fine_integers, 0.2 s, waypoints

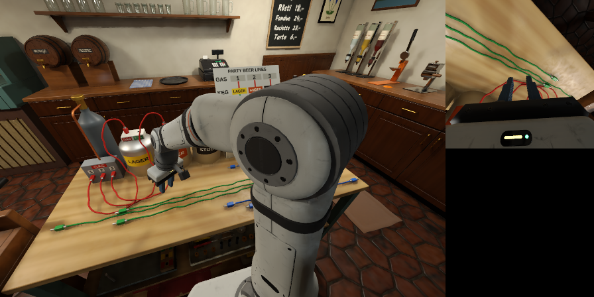R 433 238 934, 10 21 -97, -67 73 9, 27. Base. Camera 8 129 1396, 78 -20 -60, -24 -97 0
43263,23819,93431,-10613,27672,2356,2700,0,0,0

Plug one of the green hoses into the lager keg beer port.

43073,30920,93459,-13269,26151,3162,2700,13,0,-2
